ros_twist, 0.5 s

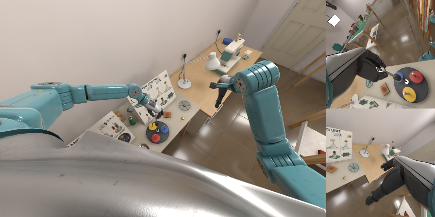R 456 -123 1343, 0 0 -100, 100 0 0, 96, tips 15 -12 123, 21 106 124, 4 106 125. L 372 163 1135, 0 1 -100, -10 99 1, 11, tips 16 -35 124, 24 -60 125, 5 -61 125. Base. Head 17 58. Camera 76 20 1732, 51 16 -84, 30 -95 0

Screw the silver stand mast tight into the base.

right_twist: {linear: {x: 0.000, y: 0.000, z: 0.000}, angular: {x: 0.00, y: 0.00, z: 0.00}}
right_gripper: {position: 0.096}
right_thumb: {thumb_x: 0.000, thumb_y: 0.000, thumb_z: 0.000}
right_index: {index_x: 0.000, index_y: 0.000, index_z: 0.000}
right_middle: {middle_x: 0.000, middle_y: 0.000, middle_z: 0.000}
left_twist: {linear: {x: 0.003, y: -0.003, z: 0.001}, angular: {x: -0.01, y: 0.00, z: -1.92}}
left_gripper: {position: 0.000}
left_thumb: {thumb_x: -0.003, thumb_y: 0.001, thumb_z: 0.001}
left_index: {index_x: 0.000, index_y: 0.000, index_z: 0.000}
left_middle: {middle_x: 0.000, middle_y: 0.000, middle_z: 0.000}
cmd_vel: {linear: {x: 0.000, y: 0.000}, angular: {z: 0.000}}
head: {pan: 0.00, tilt: 0.00}
